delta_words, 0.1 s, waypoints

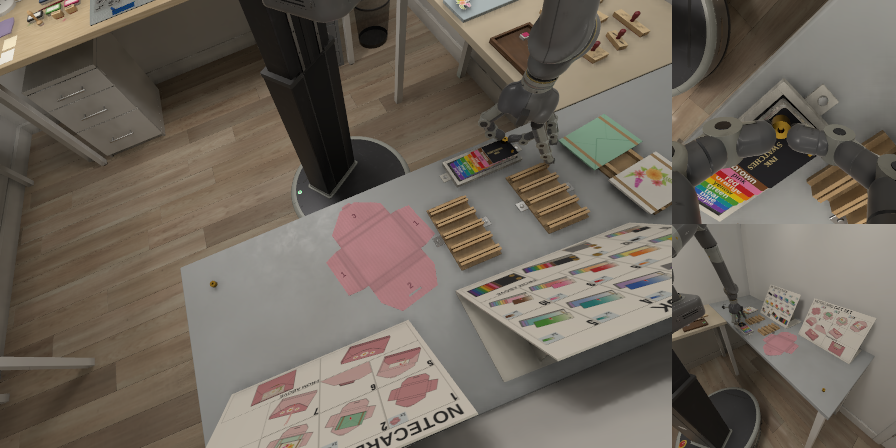R 336 676 520, 0 100 1, 91 1 -42, 7, tips 0 -18 158, 30 104 172, 0 12 160, -30 107 171. Base. Camera 1516, -14 90 41, 99 16 0

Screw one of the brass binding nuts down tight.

R away 1 cw 28 tipleft 1 close 7t500503499i500500500m500496498r500506496 B501500499
